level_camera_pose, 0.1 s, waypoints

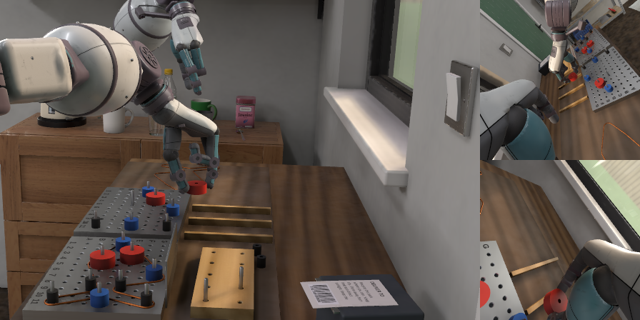R -71 361 1206, 14 98 -17, 87 -4 50, 20, tips 21 29 153, 23 84 155, 9 55 79. L -105 220 1538, 21 98 2, -26 4 97, 54, tips 22 -7 153, 22 -109 154, 9 -54 93. Camera 463, 1 25 97, 100 -4 0
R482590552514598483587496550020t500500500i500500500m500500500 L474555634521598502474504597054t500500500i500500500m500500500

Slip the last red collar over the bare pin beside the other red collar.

R472588556516598487577496563004t501508499i501493499 L474555634521598502474504597049t500496500i500503500
